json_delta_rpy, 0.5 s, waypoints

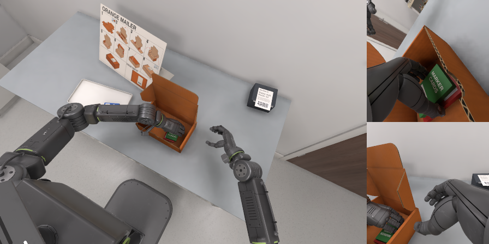R 525 -213 172, -3 77 -64, 99 12 9, 44, tips 13 11 104, 18 67 106, 3 68 105, -10 68 102, -24 70 92. L 512 -43 26, 21 1 -98, -13 99 -2, 66, tips 13 0 105, 18 -79 105, 3 -79 106, -10 -79 102, -23 -80 90. Base. Camera 265 -208 851, 35 16 -92, 47 -88 2

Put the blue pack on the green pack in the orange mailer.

{"right": {"position": {"x": -0.1, "y": 0.2, "z": 0.1}, "rotation": {"roll": -0.1, "pitch": 0.1, "yaw": 0.0}, "thumb": {"thumb_x": 0.0, "thumb_y": 0.1, "thumb_z": 0.0}, "index": {"index_x": 0.0, "index_y": 0.1, "index_z": 0.0}, "middle": {"middle_x": -0.2, "middle_y": 0.1, "middle_z": 0.0}, "ring": {"ring_x": -0.4, "ring_y": -0.5, "ring_z": -0.2}, "little": {"little_x": 0.0, "little_y": 0.2, "little_z": 0.0}}, "left": {"position": {"x": -12.9, "y": 19.7, "z": 89.3}, "thumb": {"thumb_x": 0.0, "thumb_y": 0.2, "thumb_z": 0.0}, "index": {"index_x": 0.0, "index_y": -0.3, "index_z": -0.1}, "middle": {"middle_x": 0.1, "middle_y": 0.2, "middle_z": 0.0}, "ring": {"ring_x": 0.0, "ring_y": -0.5, "ring_z": 0.1}, "little": {"little_x": 0.1, "little_y": -0.2, "little_z": 0.1}}, "base": {"forward": -0.1, "left": 0.0, "turn_left": 0.0}}
